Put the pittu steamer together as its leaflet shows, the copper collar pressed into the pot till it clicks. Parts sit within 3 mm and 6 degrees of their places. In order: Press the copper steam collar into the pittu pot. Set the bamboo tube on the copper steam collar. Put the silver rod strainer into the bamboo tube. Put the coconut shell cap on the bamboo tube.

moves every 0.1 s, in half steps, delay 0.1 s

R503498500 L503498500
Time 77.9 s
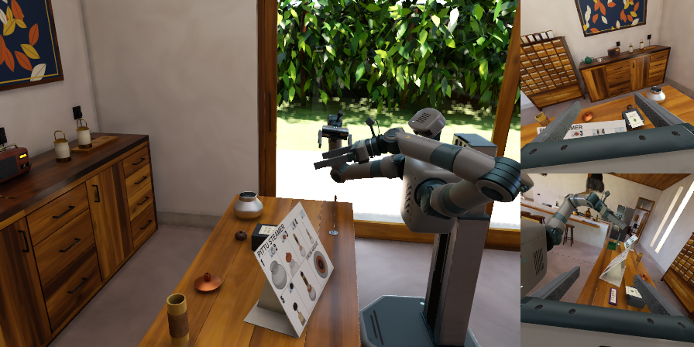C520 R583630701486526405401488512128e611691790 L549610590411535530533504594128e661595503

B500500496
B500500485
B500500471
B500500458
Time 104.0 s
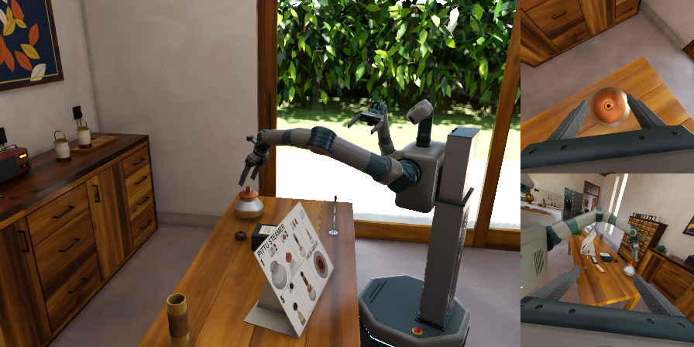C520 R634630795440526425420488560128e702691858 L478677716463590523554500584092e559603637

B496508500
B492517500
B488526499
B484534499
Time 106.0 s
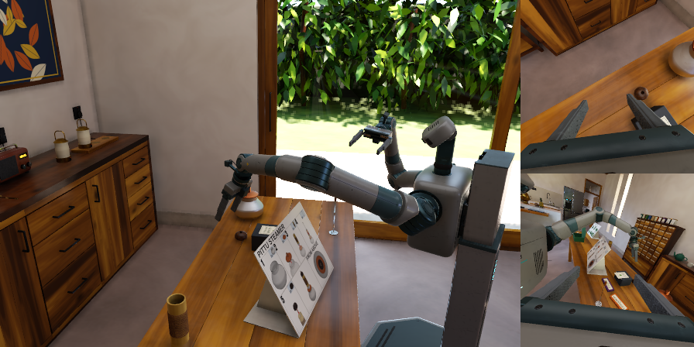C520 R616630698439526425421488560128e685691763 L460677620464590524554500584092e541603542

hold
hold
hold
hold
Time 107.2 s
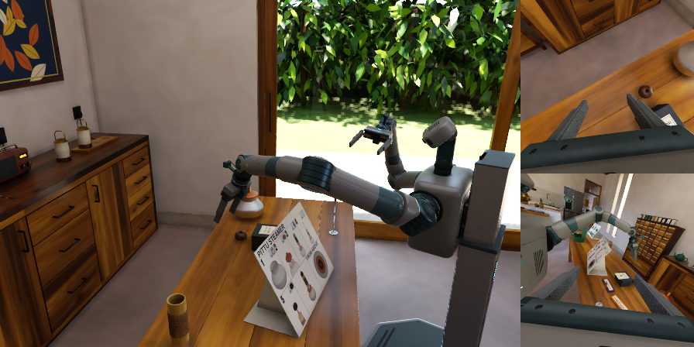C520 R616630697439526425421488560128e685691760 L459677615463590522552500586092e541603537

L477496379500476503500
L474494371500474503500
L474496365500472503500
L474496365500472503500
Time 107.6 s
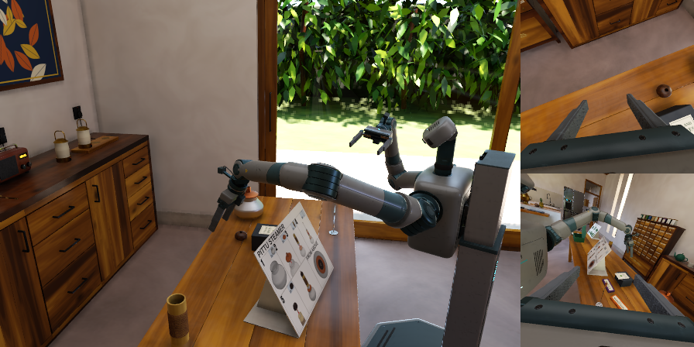C520 R616630697439526425421488560128e685691760 L455676595458589517540501592092e544605526

L475496364500472503500
L475494364500472503500
L475494364500472503500
L475494364497472503500
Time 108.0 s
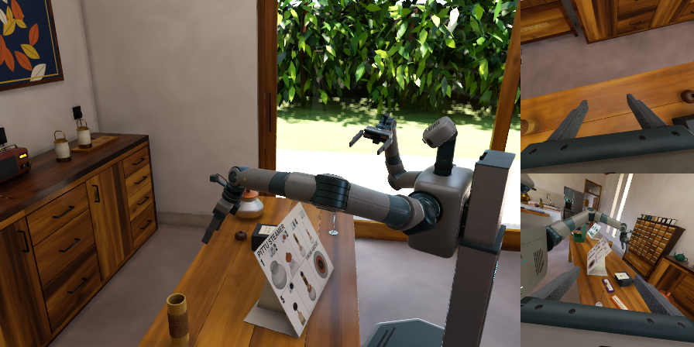C520 R616630697439526425421488560128e685691760 L450676572455589511524500597092e548609514

L475496364497472503500
L475494364497472503500
L475494364500470503500
L475494364500470503500
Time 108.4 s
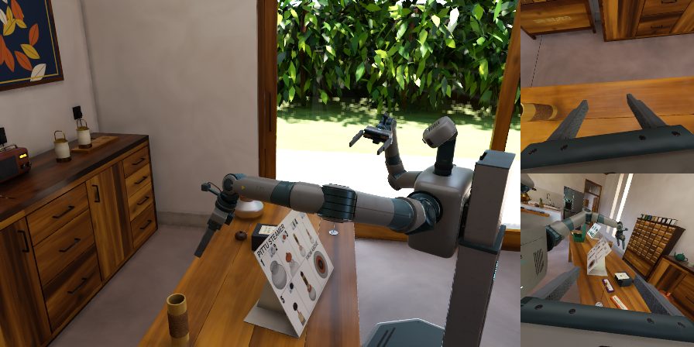C520 R616630697439526425421488560128e685691760 L445676549452588503508501600092e551613506

L476494365499472504500
L476494365499472504500
L476494365499472504500
L476494365499472504500
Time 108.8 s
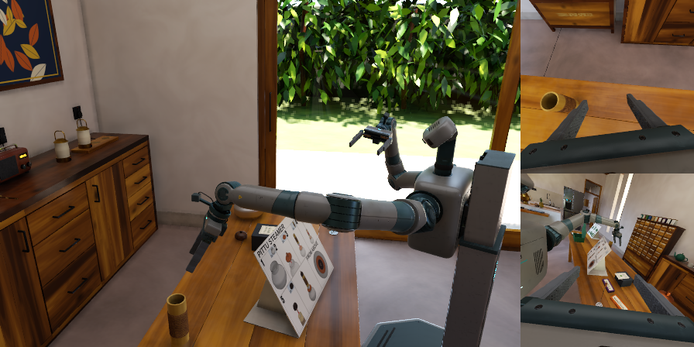C520 R616630697439526425421488560128e685691760 L440675526451587496491500600092e554618500

L476494365497472503500
L476494365497472503500
L480494374497474503500
L482492386499476504500
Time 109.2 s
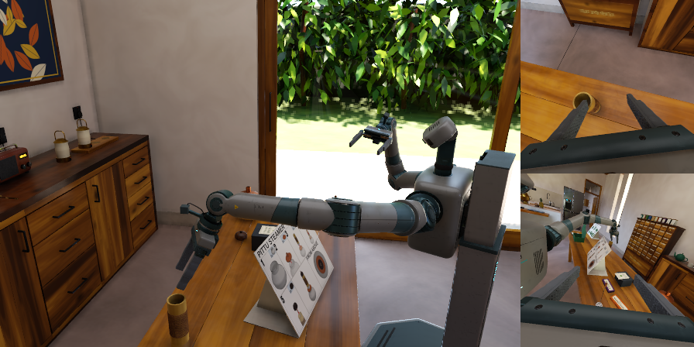C520 R616630697439526425421488560128e685691760 L436675503451586487475500597092e553620499

L486492409500480503500
L490492434500486503500
L494494462499490501500
hold
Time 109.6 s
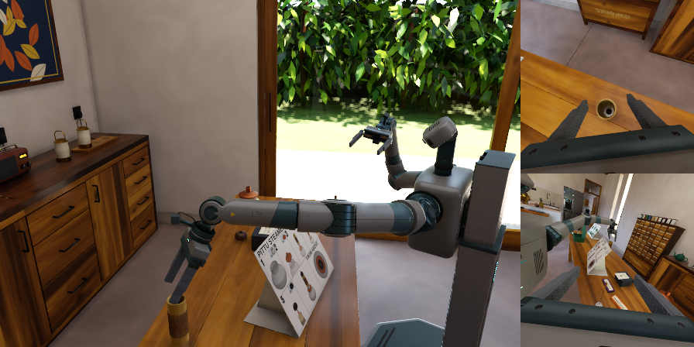C520 R616630697439526425421488560128e685691760 L433674488452586483465499594092e551622501

hold
hold
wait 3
L506496500
hold
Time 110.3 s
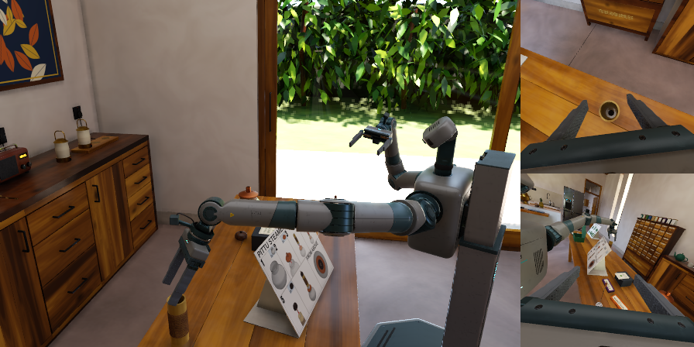C520 R616630697439526425421488560128e685691760 L433674487452586481464500593092e550622502

hold
L504496501
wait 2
L507514504
L512532505
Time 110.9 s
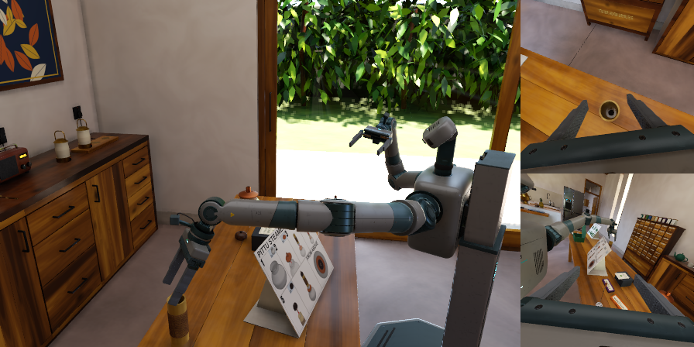C520 R616630697439526425421488560128e685691760 L433674487452586481464500593092e550622502

L514552505
L512562505
L509560502
L506554503
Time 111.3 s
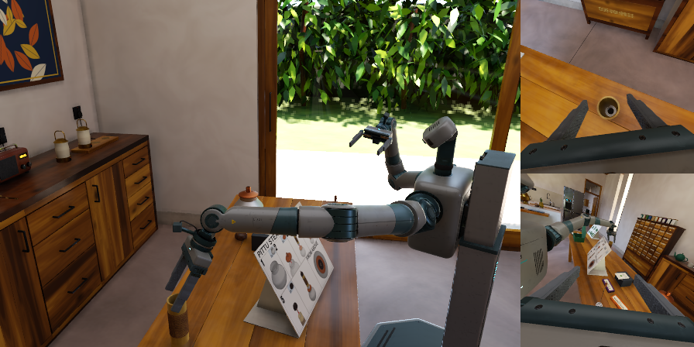C520 R616630697439526425421488560128e685691760 L434682488452586481464500593092e552625498

L504540501
L504528501
L504514501
hold
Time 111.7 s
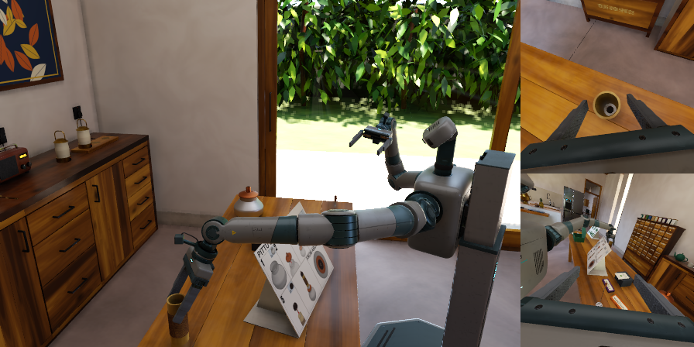C520 R616630697439526425421488560128e685691760 L434690488452586481464500593092e552628497

hold
hold
L503496500500502500460
L503496500500500500460
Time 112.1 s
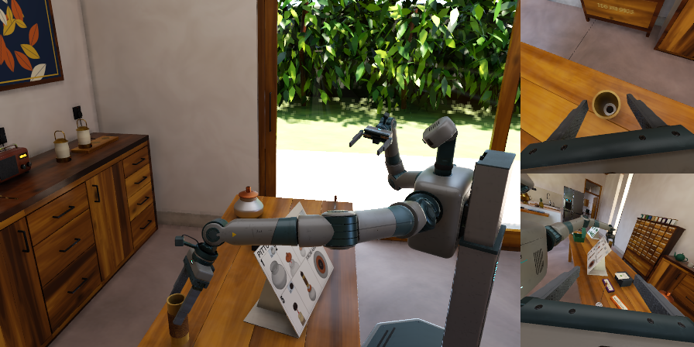C520 R616630697439526425421488560128e685691760 L435691488452586481464500593092e552629496

L503496500500500500460
L504496501500500500460
L504496501500500500490
L504496501500500500490
L504496501500500500490
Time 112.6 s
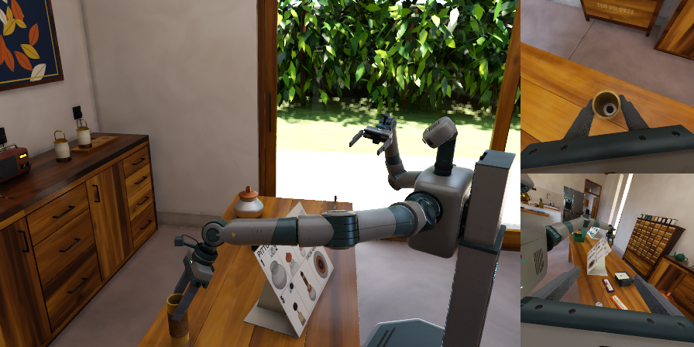C520 R616630697439526425421488560128e685691760 L434691488452586481464500593056e552629496

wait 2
L503476500
L503454500
L503422503
L504398501
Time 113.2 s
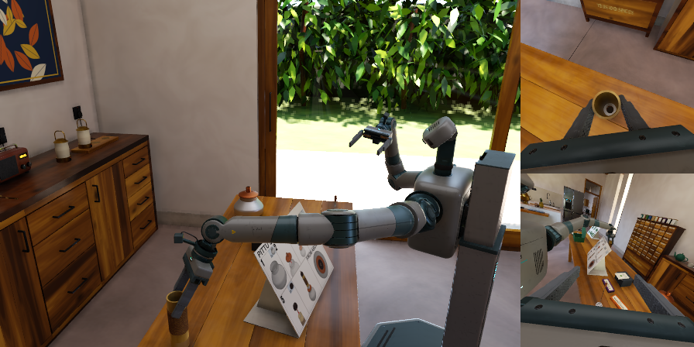C520 R616630697439526425421488560128e685691760 L434687488452586482464500593056e552628497

L504382501
L504376501
L504386501
L503404500
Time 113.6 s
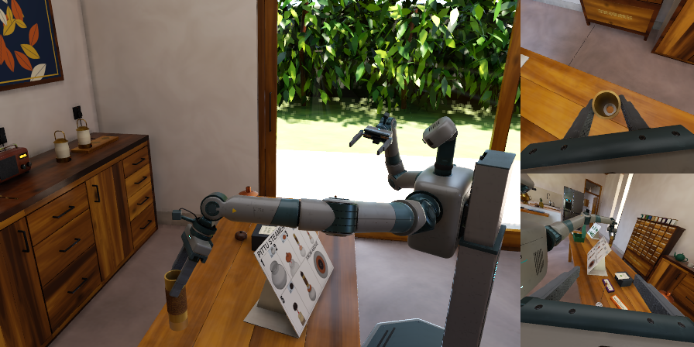C520 R616630697439526425421488560128e685691760 L435669488452586482464500593056e552621500

L503438500
L503466500
hold
hold
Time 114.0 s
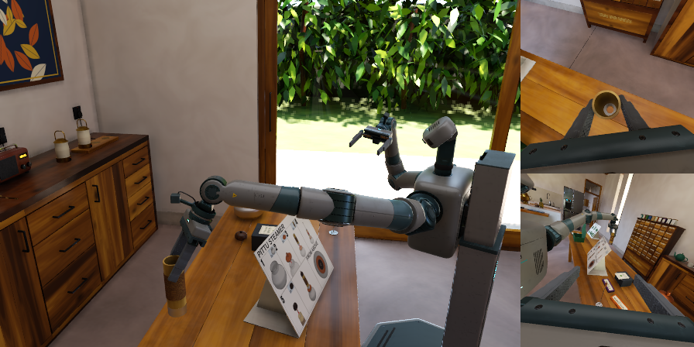C520 R616630697439526425421488560128e685691760 L434659488452586481464500593056e551616505

hold
hold
L504496501 B501499500
B502495500
B505489500
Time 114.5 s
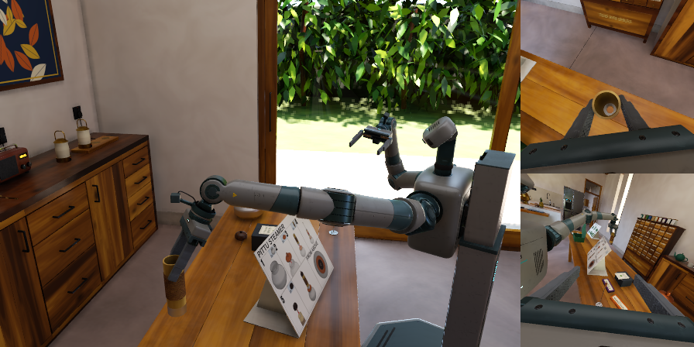C520 R616630697439526425421488560128e685691760 L434659488452586481464500593056e551616505

B508482500
B511476500
B514471499
B516466499
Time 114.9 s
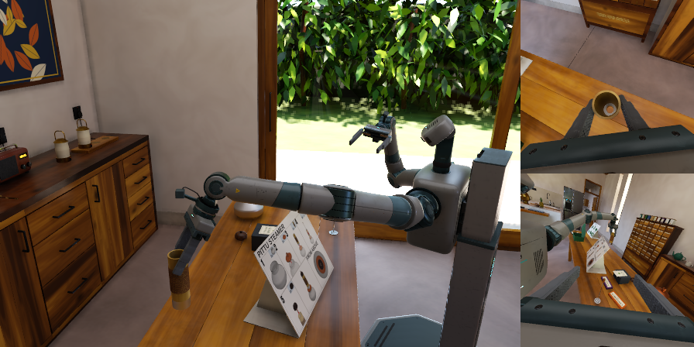C520 R618630707439526425421488560128e687691768 L436659497452586481464500593056e552615513

B518461500
B520457500
B523452499
B525448499
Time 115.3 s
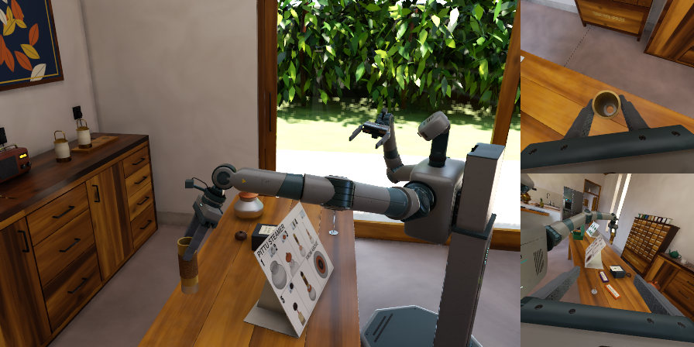C520 R622630726439526425421488560128e690691786 L440659517452586482464500593056e556616531

B526445499
B527442499
B528439499
B529437499
